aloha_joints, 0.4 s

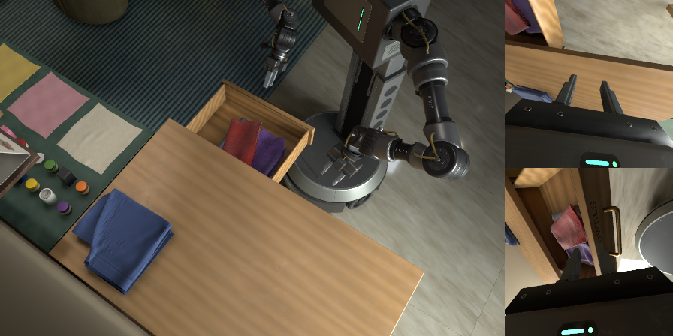R joints 27 45 -113 123 53 -55 -56, 310 -184 837, 56 25 -79, -73 -31 -61, 30. L joints 74 66 -120 133 -28 -55 -40, 393 341 944, 49 -4 -87, -18 97 -15, 44. Torso joints 880. Base. Camera 987 852 2482, -22 -40 -89, -85 53 -3
[1.288, 1.147, -2.098, 2.318, -0.483, -0.958, -0.700, 0.40, 0.464, 0.778, -1.965, 2.142, 0.931, -0.965, -0.978, 0.28, 0.880, 0.000, 0.000, 0.000]

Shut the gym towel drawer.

[1.291, 1.148, -2.098, 2.318, -0.486, -0.957, -0.697, 0.40, 0.281, 0.712, -1.989, 1.907, 1.101, -0.677, -1.024, 0.28, 0.879, 0.000, 0.000, 0.000]
